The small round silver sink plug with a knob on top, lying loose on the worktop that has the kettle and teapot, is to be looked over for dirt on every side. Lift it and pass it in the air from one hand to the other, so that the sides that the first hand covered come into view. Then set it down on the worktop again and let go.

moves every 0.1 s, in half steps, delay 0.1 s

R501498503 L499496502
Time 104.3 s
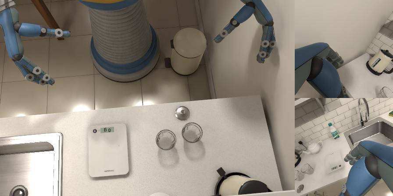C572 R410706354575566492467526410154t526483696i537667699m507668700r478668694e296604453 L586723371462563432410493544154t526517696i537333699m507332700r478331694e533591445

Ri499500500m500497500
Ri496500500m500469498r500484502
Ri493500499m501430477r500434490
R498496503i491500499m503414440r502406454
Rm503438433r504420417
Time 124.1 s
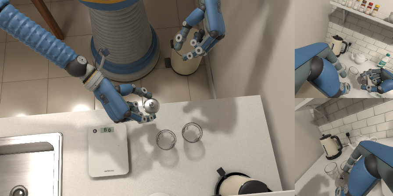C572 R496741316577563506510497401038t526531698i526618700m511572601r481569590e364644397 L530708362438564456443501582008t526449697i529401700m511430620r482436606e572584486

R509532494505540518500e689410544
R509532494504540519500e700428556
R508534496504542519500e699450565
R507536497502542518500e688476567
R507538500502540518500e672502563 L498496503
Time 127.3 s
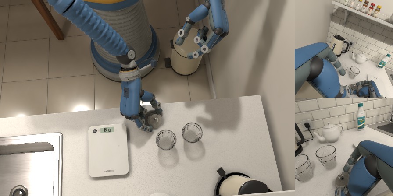C572 R499773311556578471454500411042t526528698i526620700m511572601r481569590e407649403 L531708364437564456443500582025t526461698i528390700m511430620r482436606e573584488

Rt500490500i500510500m500498507r500498506
Rt500492500i500508500m500497511r501496510
Rm500497512r501496511
Rt500499500m500500510r500499509
Rm500501507r500500506
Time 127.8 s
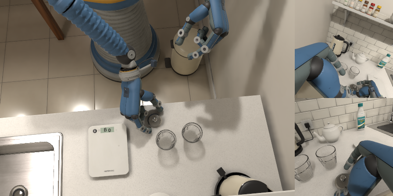C572 R499773311556578471454500411054t526519698i526629700m511569615r482565602e407649403 L531708364437564456443500582025t526461698i528390700m511430620r482436606e573584488

Rr500500504
Rm500501502
R498488503e498512496
R495476504m500500501e487506494
R494460506499500497500e473500490
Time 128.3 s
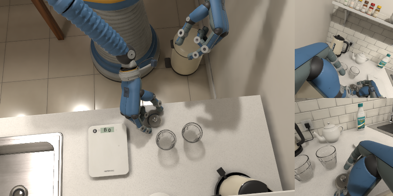C572 R499771311555578471454499411054t526519698i526629700m511570619r482565606e406648403 L531708364437564456443500582025t526461698i528390700m511430620r482436606e573584487

R492448509e470484495
R484432513498500496500e469466499
R477420521498498496500
R466410533497498493500
R458404542498498492500
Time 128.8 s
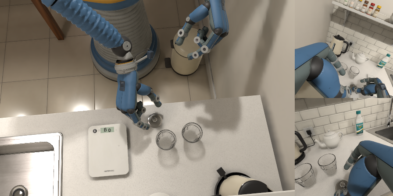C572 R496756314558575469454499411054t526520698i526629700m511570620r482565606e397637403 L531708364437564456443500582025t526461698i528390700m511430620r482436606e573584488

R445408550498500492500e448418521
R441416557500500493500
R441430557499498494500
R445440555501498496500
R451454545501498496500
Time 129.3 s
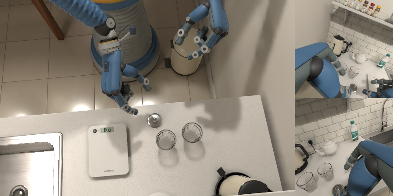C572 R483737326562571467454499411054t526520698i526629700m511570620r482565606e382619408 L531708364437564456443500582025t526461698i528390700m511430620r482436606e573585488

R459464537
R475478524
R487488513
hold
hold
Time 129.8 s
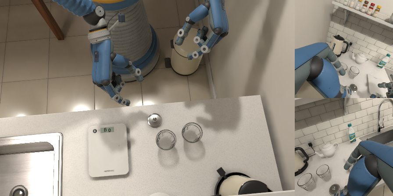C572 R478733331563571468454500411054t526520698i526629700m511570620r482565606e376614411 L531708364437564456443500582025t526461698i528390700m511430620r482436606e573584488

hold
hold
hold
hold
hold
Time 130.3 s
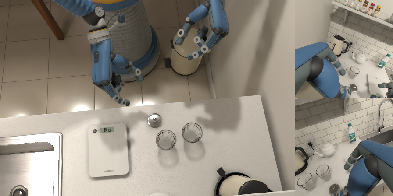C572 R478733331563571468455500411054t526520698i526629700m511570620r482565606e376614411 L531708364437564456443500582025t526461698i528390700m511430620r482436606e573584488

hold
hold
hold
hold
hold
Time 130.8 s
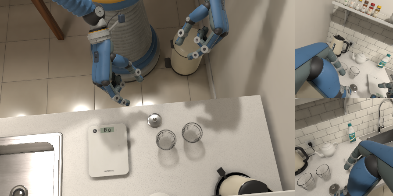C572 R478733331563571468455500411054t526520698i526629700m511570620r482565606e376614411 L531708364437564456443500582025t526461698i528390700m511430620r482436606e573584488

hold
hold
hold
hold
hold
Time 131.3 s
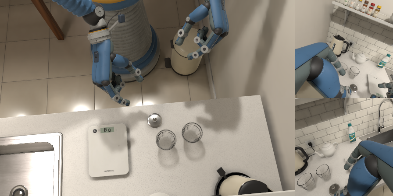C572 R478733331563571468455500411054t526520698i526629700m511570620r482565606e376614411 L531708364437564456443500582025t526461698i528390700m511430620r482436606e573584488

done
